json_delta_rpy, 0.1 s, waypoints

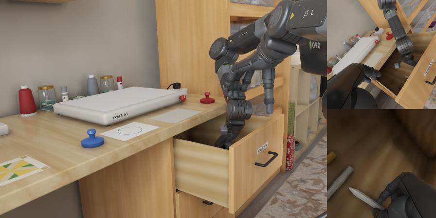R 269 -275 19, -33 8 -94, 66 -69 -29, 1, tips 16 35 124, 17 57 126, 6 45 63, -10 43 56, -22 42 51. L 308 37 328, 3 -18 -98, -28 94 -18, 96, tips 15 12 123, 21 -106 124, 4 -106 125, -13 -107 122, -28 -104 102. Camera 569 703 484, -6 -97 -24, -100 7 -6

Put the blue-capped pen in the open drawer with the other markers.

{"right": {"position": {"x": 0.3, "y": 0.3, "z": 0.4}, "rotation": {"roll": 0.1, "pitch": 0.9, "yaw": -0.2}, "grip": 0.03, "thumb": {"thumb_x": 0.1, "thumb_y": -1.0, "thumb_z": 0.0}, "index": {"index_x": 0.1, "index_y": 1.6, "index_z": 0.1}, "ring": {"ring_x": -0.4, "ring_y": -0.4, "ring_z": -0.2}, "little": {"little_x": 0.4, "little_y": 0.0, "little_z": -0.1}}, "left": {"position": {"x": -14.8, "y": -3.7, "z": -18.5}, "rotation": {"roll": -0.2, "pitch": -0.6, "yaw": -4.1}}}
